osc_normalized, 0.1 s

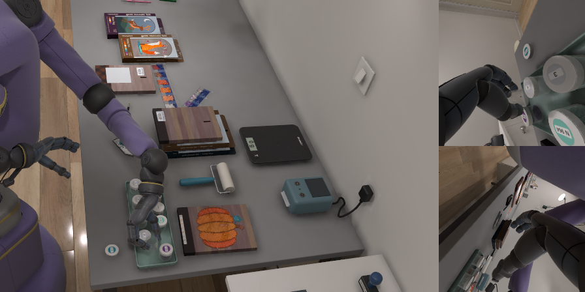R 326 153 106, 77 49 -41, -54 84 1, 83, tips 17 -11 104, 26 92 107, 7 92 107. L 638 104 59, 69 -17 -70, 22 97 -2, 26, tips 17 -18 106, 26 -59 107, 7 -59 107. Camera 1030 -524 1144, -28 67 -69, 84 51 15

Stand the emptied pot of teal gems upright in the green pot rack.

[0.000, 0.000, 0.000, 0.000, 0.000, 0.000, -1.00, 0.000, 0.000, 0.000, 0.000, 0.000, 0.000, 0.000, 0.000, 0.000, 0.000, 0.002, -0.035, 0.000, 0.000, 0.000, 0.74, 0.000, 0.000, 0.000, 0.000, 0.000, 0.000, 0.000, 0.000, 0.000]
